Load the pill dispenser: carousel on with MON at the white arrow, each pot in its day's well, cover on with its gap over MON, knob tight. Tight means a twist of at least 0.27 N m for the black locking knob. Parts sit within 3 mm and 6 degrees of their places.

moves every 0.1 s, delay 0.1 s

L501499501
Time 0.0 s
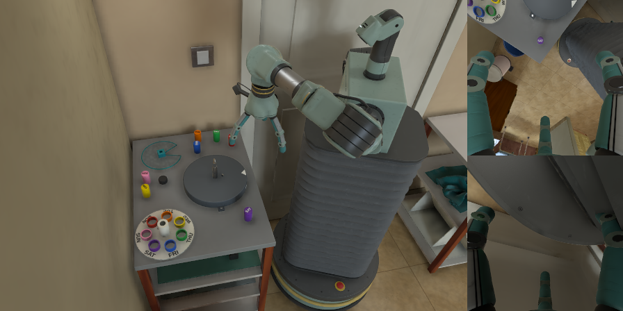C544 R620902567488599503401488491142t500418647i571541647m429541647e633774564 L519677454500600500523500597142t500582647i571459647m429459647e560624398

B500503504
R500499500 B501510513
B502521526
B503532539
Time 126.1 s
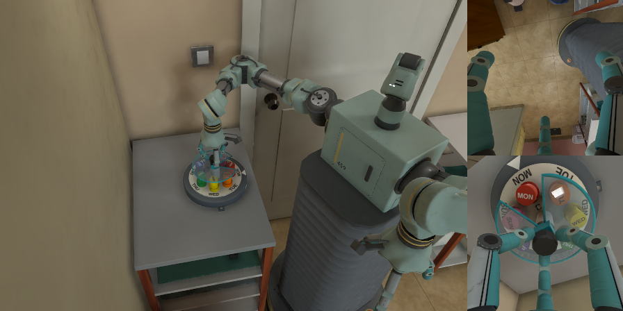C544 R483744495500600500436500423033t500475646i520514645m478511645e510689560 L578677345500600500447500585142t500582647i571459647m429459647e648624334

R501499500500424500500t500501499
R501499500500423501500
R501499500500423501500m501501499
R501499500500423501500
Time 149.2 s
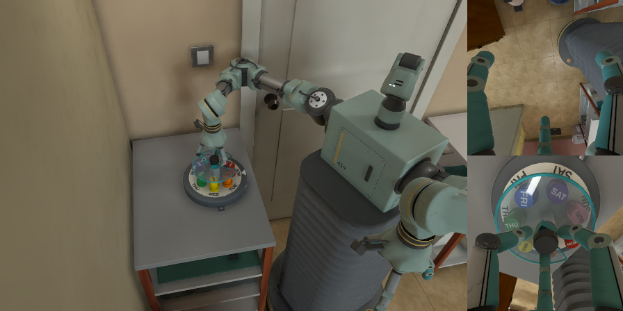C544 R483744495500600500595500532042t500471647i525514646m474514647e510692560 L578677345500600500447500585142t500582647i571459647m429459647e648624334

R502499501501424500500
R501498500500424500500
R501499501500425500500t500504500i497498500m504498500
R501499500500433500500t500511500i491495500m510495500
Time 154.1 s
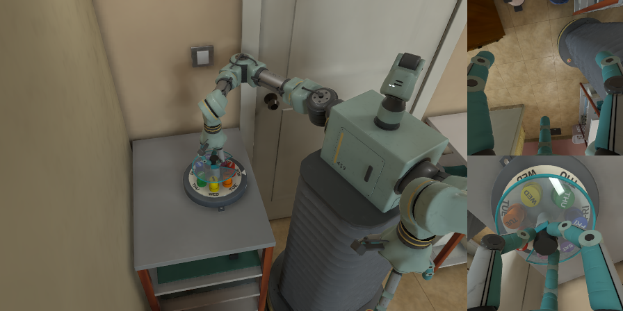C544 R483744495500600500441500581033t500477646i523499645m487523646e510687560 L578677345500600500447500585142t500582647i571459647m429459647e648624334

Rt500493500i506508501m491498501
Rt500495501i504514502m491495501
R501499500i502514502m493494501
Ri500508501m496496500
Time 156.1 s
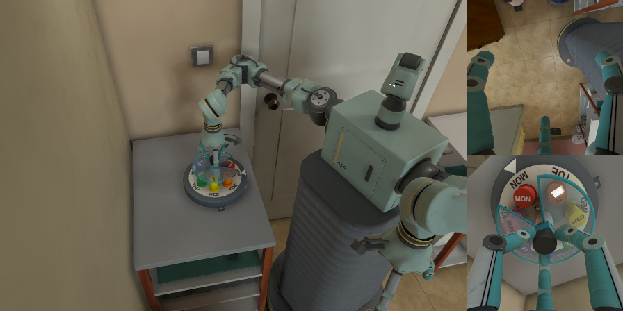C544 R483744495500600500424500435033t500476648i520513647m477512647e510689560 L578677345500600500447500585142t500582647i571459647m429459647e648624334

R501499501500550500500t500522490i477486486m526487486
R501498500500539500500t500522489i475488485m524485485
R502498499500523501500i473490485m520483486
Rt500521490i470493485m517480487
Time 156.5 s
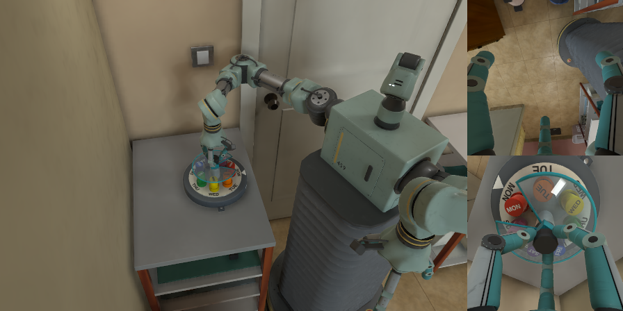C544 R483744495500600500403500474029t500478646i523507646m485515645e510689560 L578677345500600500447500585142t500582647i571459647m429459647e648624334

Ri470495485m515478487
R501497498500502500500i469496485m515477487
hold
Ri469497485m514475487
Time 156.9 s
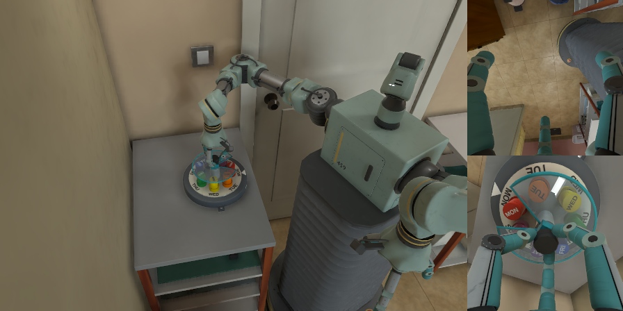C544 R483744495500600500402500482029t500478646i523506646m485516645e510689560 L578677345500600500447500585142t500582647i571459647m429459647e648624334

Ri468498484
R501497498500504501500t501522489i466497483m515473485
R501498499500522501500t501523489i465497482m517472484
R501498499500540500500t501523488i464497481m517471483
R501497499500539500500t501523488i464498481m516470483
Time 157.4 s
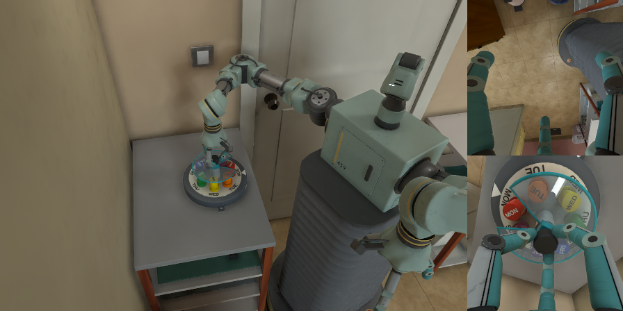C544 R483744495500600500401500486029t500478646i522506646m485516645e510689560 L578677345500600500447500585142t500582647i571459647m429459647e648624334

R501497499500527500500t501524488i464500481m516468482
R501497501t501523488i466504483m516465481
Rt501523488i467506484m515463481
Rt501523488i467507484
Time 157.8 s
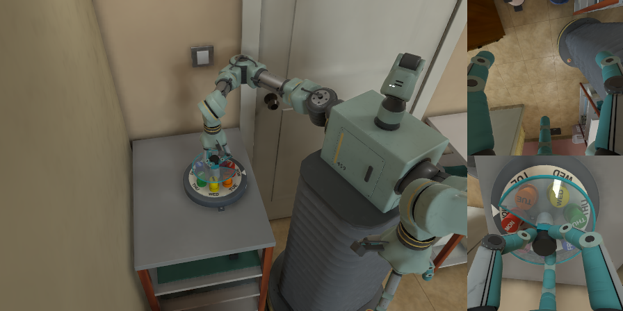C544 R483745494501600501402500518027t500479646i519502645m485519646e509689559 L578677345500600500447500585142t500582647i571459647m429459647e648624334

Rt501523488i467508484
Rt501518492i474505489m513470487
Rt500506498i492499498m506490497
Rt500499500i501500500m499500500
Rt500498500i501502500m498500500
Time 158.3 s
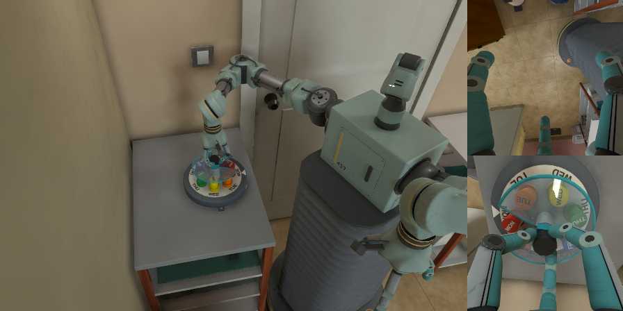C544 R483744495500600501402500519029t500478646i521501645m486520646e509688560 L578677345500600500447500585142t500582647i571459647m429459647e648624334

Rt500497499i501503499m495500500
Rt500496499i501504499m495501500
Rt500493500i506508500m491499500
Rt500495501i506512501m492497501
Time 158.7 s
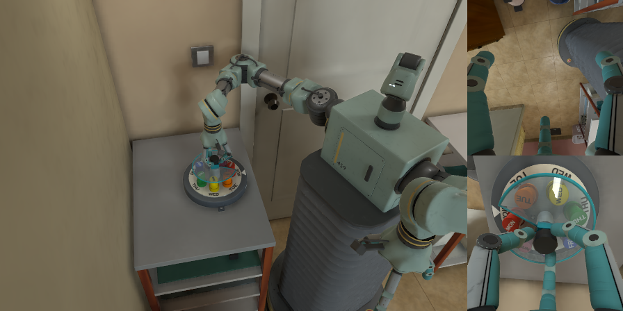C544 R483744495500600500402500521037t500473646i524504645m481521646e510688560 L578677345500600500447500585142t500582647i571459647m429459647e648624334

Rt500497501i503511502m494496501
Ri500506501
R501498500t500499500m498498500
R501492500i499500500
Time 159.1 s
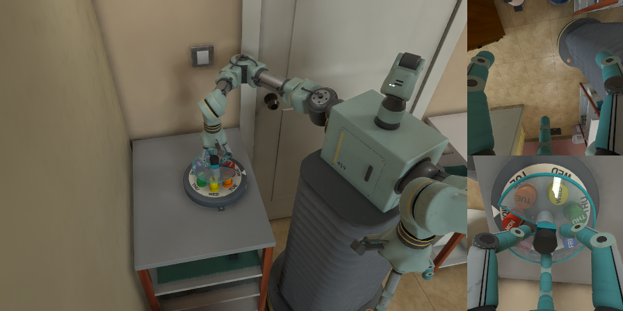C544 R483744495500600500402500521047t500469647i528516646m474517647e510688560 L578677345500600500447500585142t500582647i571459647m429459647e648624334

R501483500
R501468500500497500500
R501457500500493500500
R501450500500487500500
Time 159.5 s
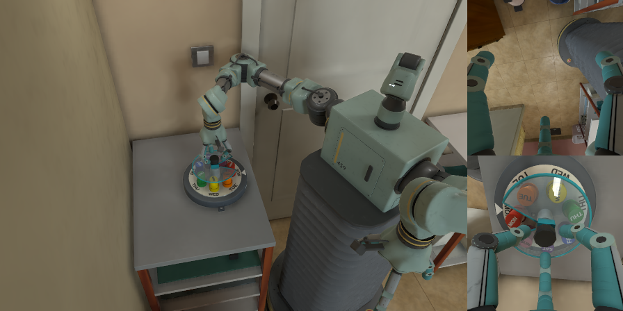C544 R483739495500600500402500519047t500469646i528516646m473516646e509687560 L578677345500600500447500585142t500582647i571459647m429459647e648624334

R501451500500484500500
R502458500500486500500
R501467500500490500500
R501478500
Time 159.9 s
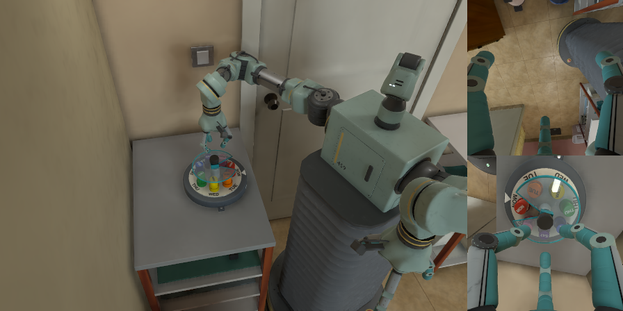C544 R483724495500600500400500504047t500469646i527516646m473516646e508684558 L578677345500600500447500585142t500582647i571459647m429459647e648624334

hold
R502495500500499500500
hold
hold
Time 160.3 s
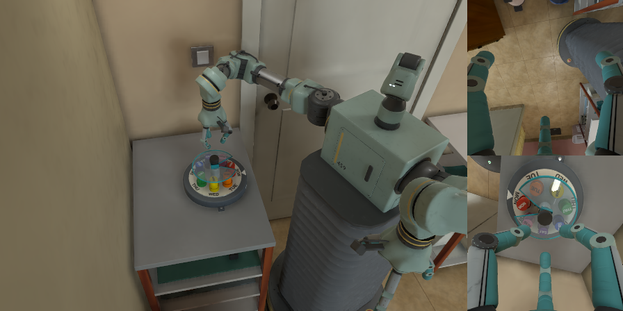C544 R483720495500600500400500501047t500469646i527516646m473516646e507683557 L578677345500600500447500585142t500582647i571459647m429459647e648624334

hold
hold
hold
hold
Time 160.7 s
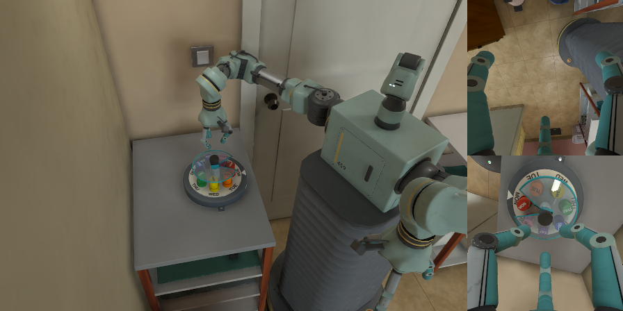C544 R483720495500600500400500501047t500469646i527516646m473516646e507683557 L578677345500600500447500585142t500582647i571459647m429459647e648624334

hold
hold
hold
hold
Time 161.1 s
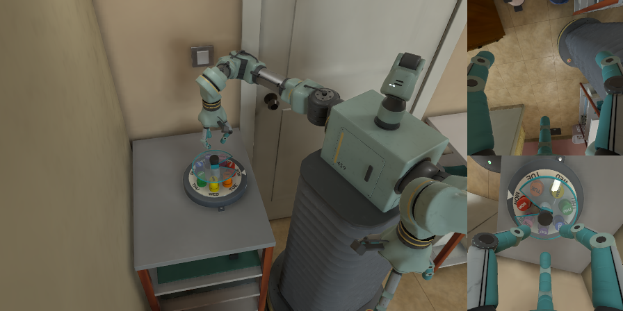C544 R483720495500600500400500501047t500469646i527516646m473516646e507683557 L578677345500600500447500585142t500582647i571459647m429459647e648624334

done
